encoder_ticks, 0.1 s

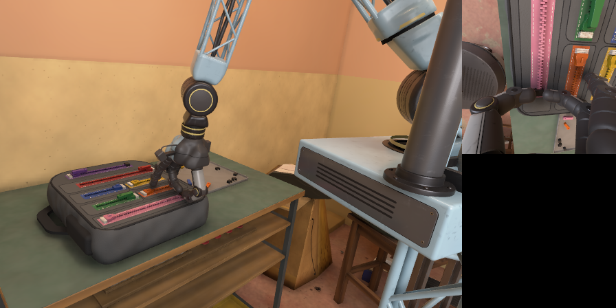R joints -47 37 1 128 -30 9 58, 426 388 812, 14 6 -99, 93 34 15, 11, tips 0 -17 156, 30 95 176, 0 17 158, -30 94 176. Torso joints 501. Base. Camera -307 629 1184, 85 -44 -30, -43 -90 9
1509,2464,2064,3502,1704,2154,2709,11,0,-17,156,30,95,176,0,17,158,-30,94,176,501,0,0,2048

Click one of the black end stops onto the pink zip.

1510,2471,2064,3499,1704,2152,2709,0,0,5,144,30,95,176,0,-18,136,-30,94,176,500,0,0,2048
